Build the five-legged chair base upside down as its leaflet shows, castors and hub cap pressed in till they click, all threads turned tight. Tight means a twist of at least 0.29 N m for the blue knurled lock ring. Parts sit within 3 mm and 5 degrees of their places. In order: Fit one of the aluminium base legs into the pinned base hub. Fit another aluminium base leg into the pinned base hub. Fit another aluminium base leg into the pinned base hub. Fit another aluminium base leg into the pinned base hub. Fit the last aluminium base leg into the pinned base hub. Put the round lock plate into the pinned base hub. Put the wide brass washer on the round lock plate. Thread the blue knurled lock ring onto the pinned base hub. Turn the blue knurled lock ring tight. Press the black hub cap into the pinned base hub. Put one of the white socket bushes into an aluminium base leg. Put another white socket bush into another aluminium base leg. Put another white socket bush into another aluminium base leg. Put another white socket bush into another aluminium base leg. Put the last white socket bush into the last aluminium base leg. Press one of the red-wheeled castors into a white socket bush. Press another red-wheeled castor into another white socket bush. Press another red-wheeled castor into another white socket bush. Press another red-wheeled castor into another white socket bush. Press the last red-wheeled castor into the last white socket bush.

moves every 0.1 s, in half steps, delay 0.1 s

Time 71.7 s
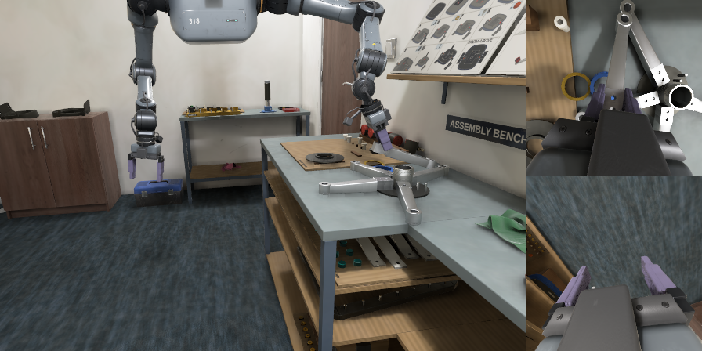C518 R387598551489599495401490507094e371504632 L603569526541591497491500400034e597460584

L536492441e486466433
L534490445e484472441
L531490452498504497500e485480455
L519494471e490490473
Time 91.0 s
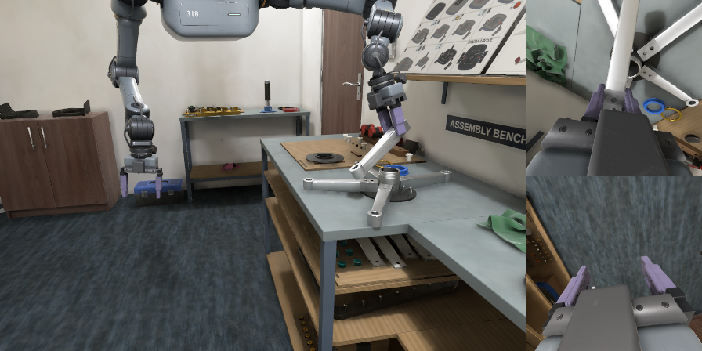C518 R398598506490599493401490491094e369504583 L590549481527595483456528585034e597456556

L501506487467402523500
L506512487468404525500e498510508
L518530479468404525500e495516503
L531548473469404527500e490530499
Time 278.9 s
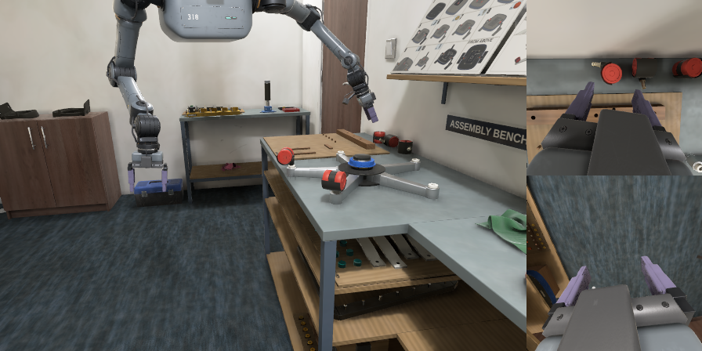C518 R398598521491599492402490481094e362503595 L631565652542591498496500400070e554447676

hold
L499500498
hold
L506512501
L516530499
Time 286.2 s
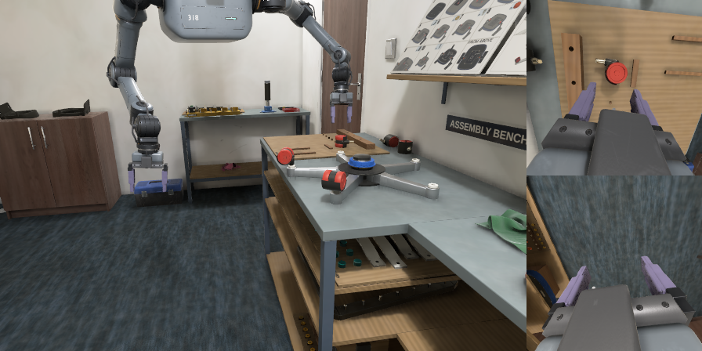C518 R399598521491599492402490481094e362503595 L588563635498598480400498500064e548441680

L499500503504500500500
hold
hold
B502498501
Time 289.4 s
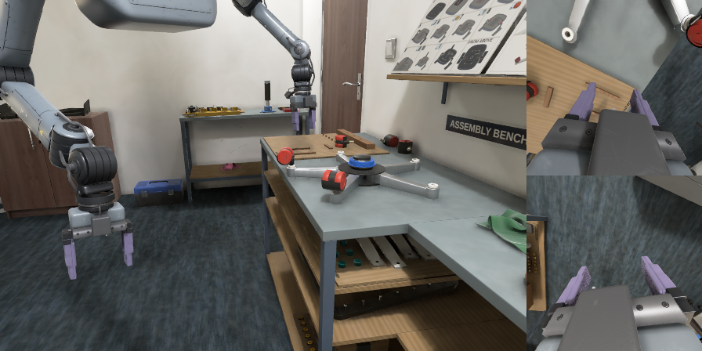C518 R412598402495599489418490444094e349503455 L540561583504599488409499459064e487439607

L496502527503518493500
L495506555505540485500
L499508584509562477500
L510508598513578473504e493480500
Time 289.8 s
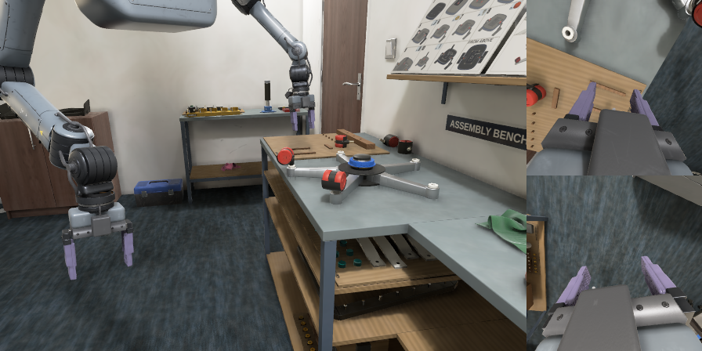C518 R412598401495599489418490444094e349503455 L539562589508599489404505473064e485437607

L526508597519586471500e504488500
L540510589524588471507
L553508580527588471500
L564508575531588471507
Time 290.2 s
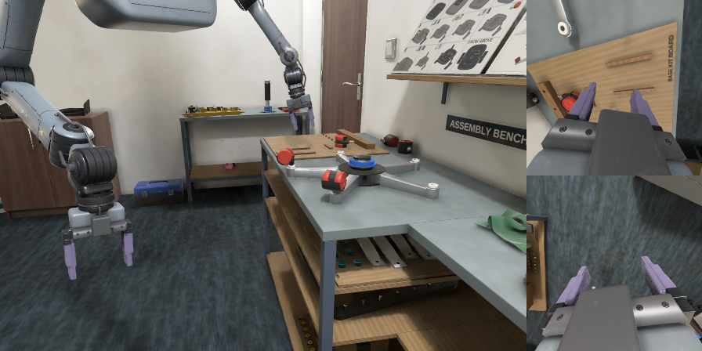C518 R412598402495599489418490444094e349503455 L544564610523597492410524537066e487433607

Re498500501 L577510565535586473500e542526495
L586510554538584474500e517552496
L596514539541578474500e495576496
L595516527538568478500e495588492
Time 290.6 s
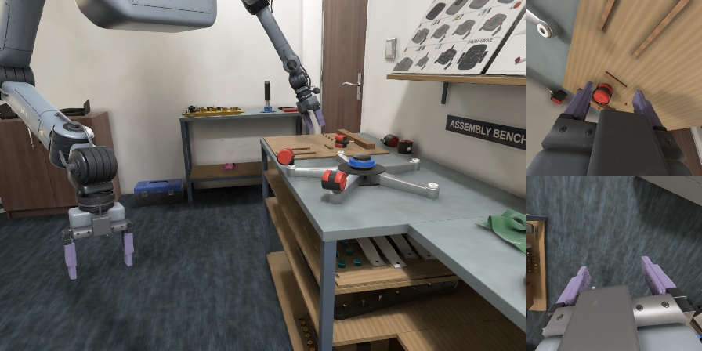C518 R412598402495599489418490444094e349503455 L561566625539592496460521589073e494439606

L579514512531550485500e504570488
L556510502520532490500e507548488
L528504499511516495500e503524493
hold
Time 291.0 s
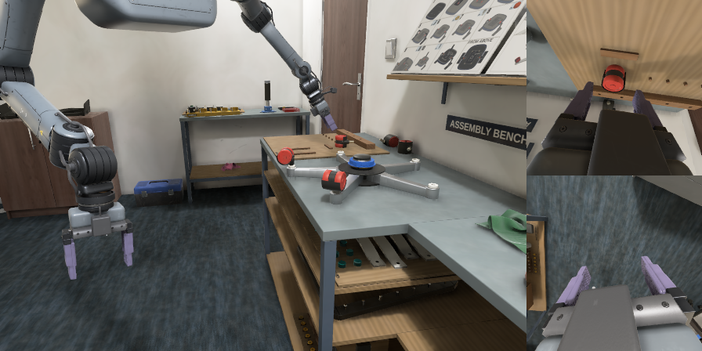C518 R412598401495599489418490444094e349503455 L578569628550587498500502600073e495455604

hold
hold
L512518500500498500500e499534491
L522536500502496499500e500564481
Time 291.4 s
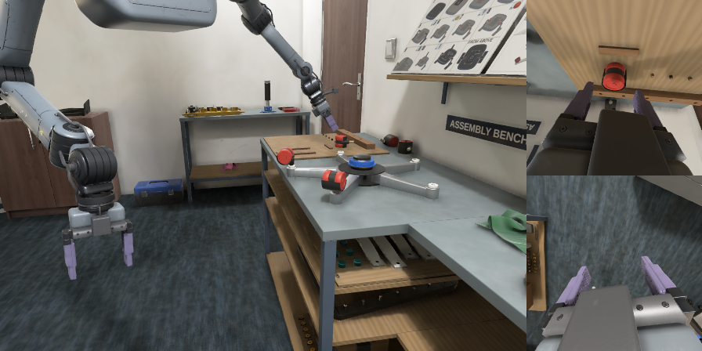C518 R412598402495599489418490444094e349503455 L579569628550587499502500600073e495456604

L524542497e507570474
L523542499500498500500e517566470
L523538499e523558469
L521532499e526548469
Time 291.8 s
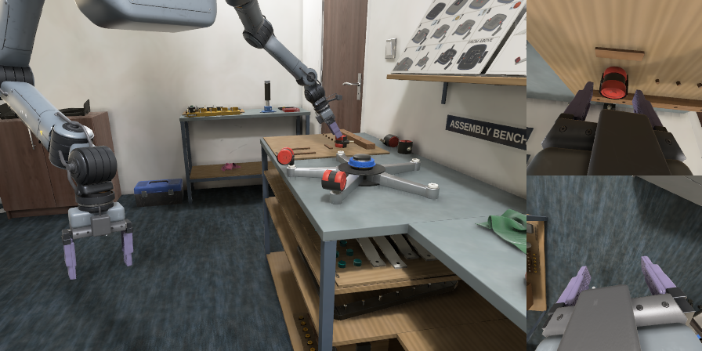C518 R412598401495599489418490444094e349503455 L584578628551586500500500600073e497470599

L514526500e523536473
L510520501e519526478
L506510501
hold
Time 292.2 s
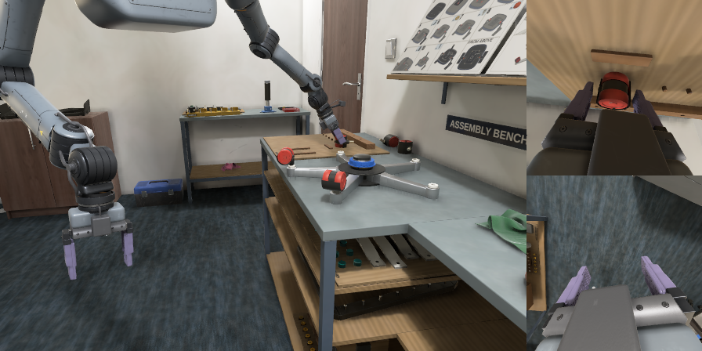C518 R412598401495599489418490444094e349503455 L588584628550586500500500600073e502479593

hold
L500500500500500500460
L500500500500500500460
L500500500500500500460
hold
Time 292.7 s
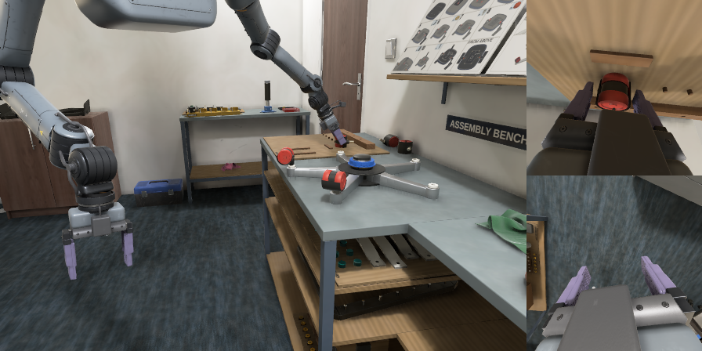C518 R412598401495599489418490444094e349503455 L588584628550586500500500600073e503479592

L500500500500500500460
L500502500500500500490
L500502500500500500490
L500502500500500500490
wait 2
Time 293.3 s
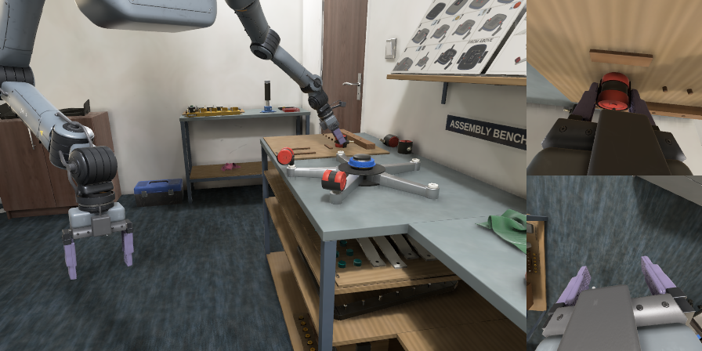C518 R412598402495599489418490444094e349503455 L588584628551586500500500600057e503479592

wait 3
L498472497
L491442494e447472529
L474430481503498498500
L457428466507498496500
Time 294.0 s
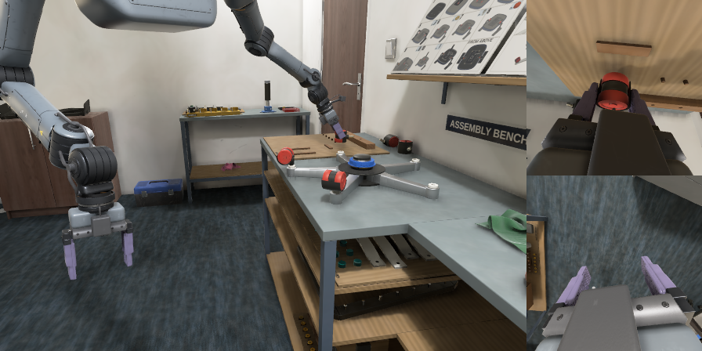C518 R412598402495599489418490444094e349503455 L587576627551586501499499600057e497476596

L445426450511498495500
L441424438513498494500e402434524
L445424424510498494500e431400530
L448432407508498495500e462390526
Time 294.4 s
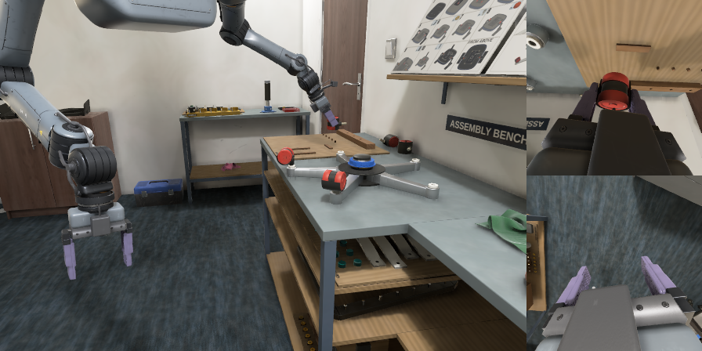C518 R412598401495599489418490444094e349503455 L574559615554584510497490599057e474465602

L458442394508496495500e491400520
L473452382508498495500e536410515
L489466374507498496500e577426513
L504480372505498497500e616446504
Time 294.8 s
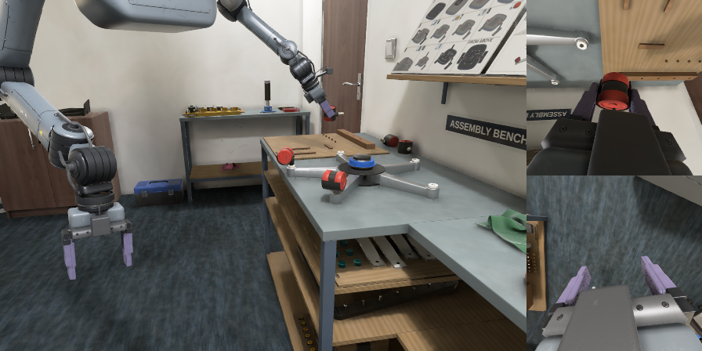C518 R412598401495599489418490444094e349503455 L566547591556581517495483598057e472443607

L514492373e631474493
L524502373503500501500e631508483
L534510374e647522463
L542514376498498501500e672512436
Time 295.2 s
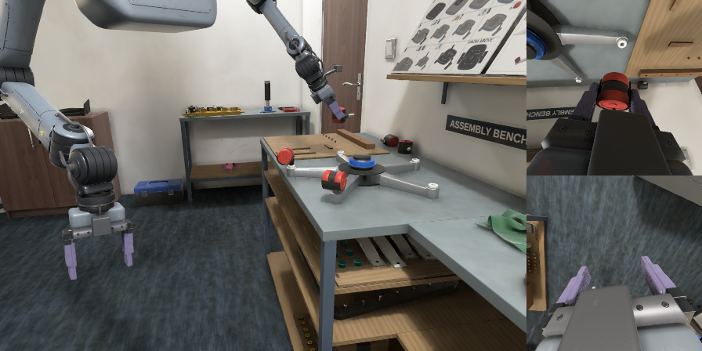C518 R412598402495599489418490444094e349503455 L570545562557580520493480598057e499437606

L542516383494490499500e675514410
L539516394490480495500e655522397
L540514406485474491500e634520382
L543510416480464487500e613518379
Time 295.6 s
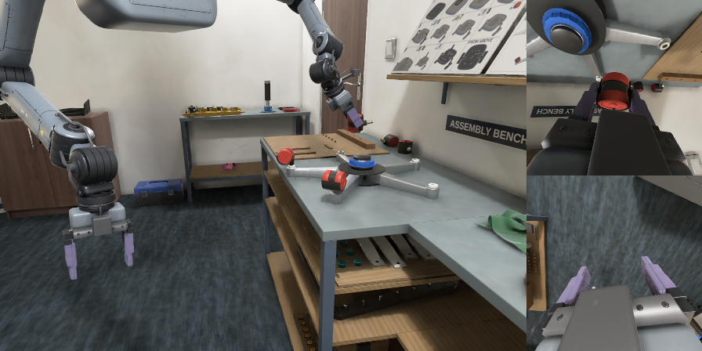C518 R412598401495599489418490444094e349503455 L579549538557579521484486598057e536441588

L545512422476456484500e586530381
L537522417469446484500e566548384
L542520414462436477500e550554388
L550518418455426470500
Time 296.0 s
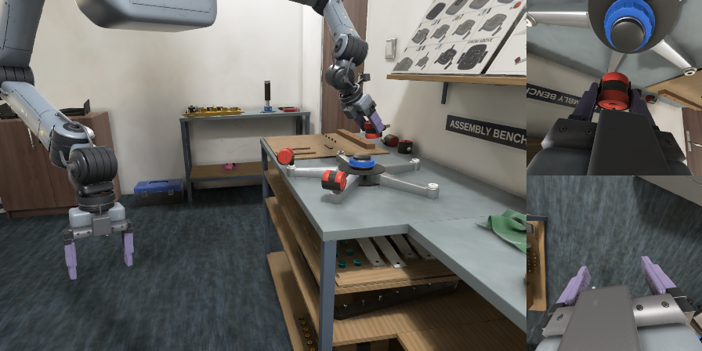C518 R412598401495599489418490444094e349503455 L589552519559577525450510586057e556447562

L550516426451422467500
L547514432449422464500
L545514441449424461500
L543514444448426459500
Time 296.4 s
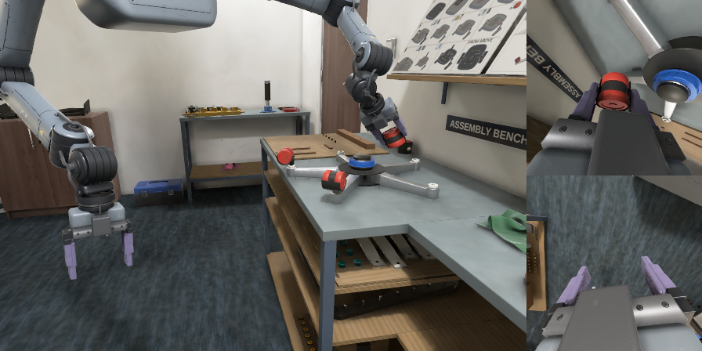C518 R412598402495599489418490444094e349503455 L600556503561572533421551535057e561459540

L542512450447426458500
L540512455446428456500
L539512456447430453500
L536512460446432452500
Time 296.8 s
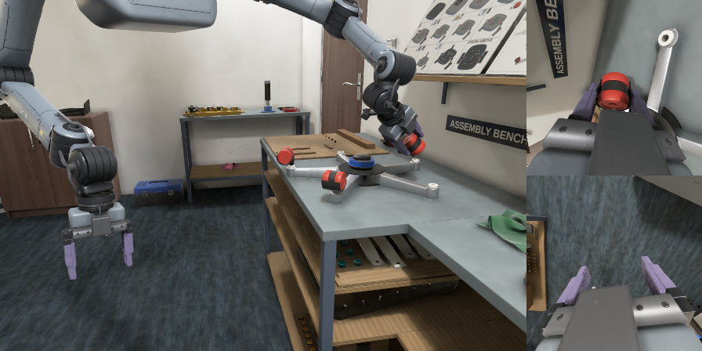C518 R412598401495599489418490444094e349503455 L609559492563566541443575467057e560468525

L536512460445434450500
L537510465446436449500
L537510465445438447500
L535510466446440444500
